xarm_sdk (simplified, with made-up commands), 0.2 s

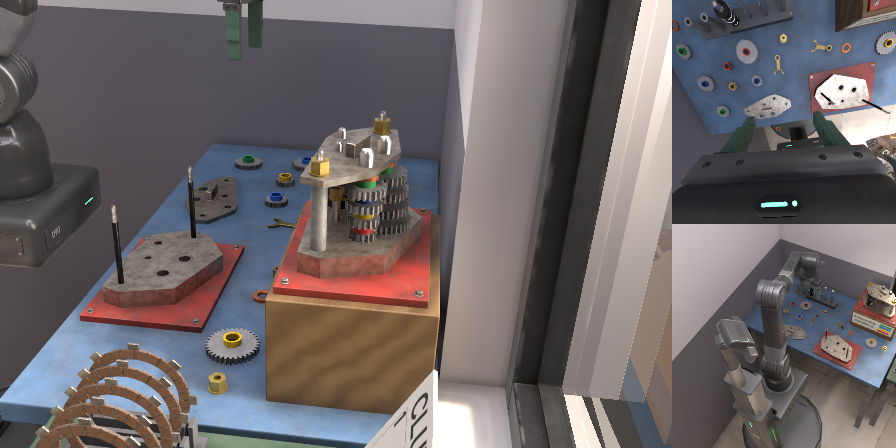R 475 27 311, 0 0 -100, -11 -99 0, 83. Base. Camera 748 -1104 566, -10 90 -44, 99 12 3
arm.set_servo_cartesian([474.9, 27.5, 310.9, 180.0, 0.2, -6.2])
arm.set_gripper_position(639)
base.move(0.0, 0.0, 0.0)

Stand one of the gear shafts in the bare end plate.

arm.set_servo_cartesian([529.4, 29.7, 277.5, 180.0, 0.0, -14.4])
arm.set_gripper_position(413)
base.move(0.2, 0.2, 0.0)
